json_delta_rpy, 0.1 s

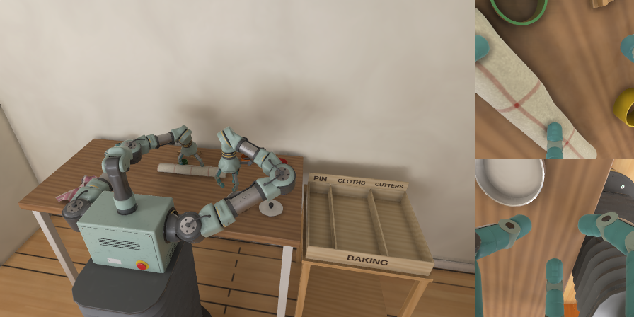R 365 -291 1041, -1 0 -100, -94 35 1, 49, tips 0 -32 146, 28 16 147, -28 16 146. L 715 -1 920, 41 0 -91, 91 0 41, 124, tips 0 70 146, 61 -35 147, -61 -35 147. Base. Camera -666 -520 1880, 82 15 -55, 17 -99 -2

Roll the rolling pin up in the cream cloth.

{"right": {"position": {"x": 0.3, "y": -0.3, "z": -0.2}}, "left": {"position": {"x": -1.1, "y": 0.2, "z": 2.3}}}
